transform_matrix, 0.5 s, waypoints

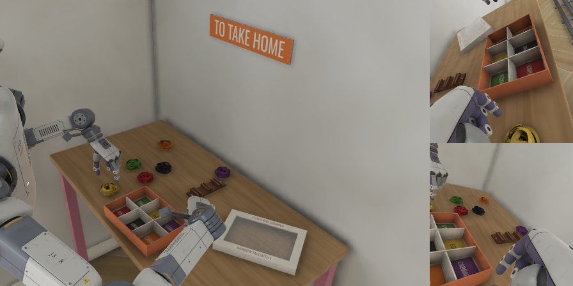R 521 -80 128, -15 40 -91, 40 86 31, 5, tips 15 32 125, 15 62 125, 7 43 74, -10 40 66, -22 39 59. L 330 301 70, -5 -5 -100, -71 71 0, 48, tips 15 -4 124, 15 -89 126, 6 -44 75, -10 -40 66, -22 -39 59. Base. Camera 288 -907 905, 30 81 -51, 94 -33 3
right matrix: -0.903 0.403 -0.151 0.521 0.318 0.861 0.397 -0.080 0.290 0.311 -0.905 0.128; gripper: 0.005; thumb: 0.015 0.032 0.125; index: 0.015 0.062 0.125; middle: 0.007 0.043 0.074; ring: -0.010 0.040 0.066; little: -0.022 0.039 0.059
left matrix: -0.705 -0.708 -0.053 0.330 -0.706 0.707 -0.051 0.301 0.073 0.001 -0.997 0.070; gripper: 0.048; thumb: 0.015 -0.004 0.124; index: 0.015 -0.089 0.126; middle: 0.006 -0.044 0.075; ring: -0.010 -0.040 0.066; little: -0.022 -0.039 0.059
base: 0.000 0.000 0.000

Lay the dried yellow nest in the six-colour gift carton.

right index: 0.015 0.063 0.126
left matrix: -0.705 -0.707 -0.053 0.331 -0.705 0.707 -0.050 0.300 0.073 0.002 -0.997 0.014; gripper: 0.047; little: -0.021 -0.039 0.059
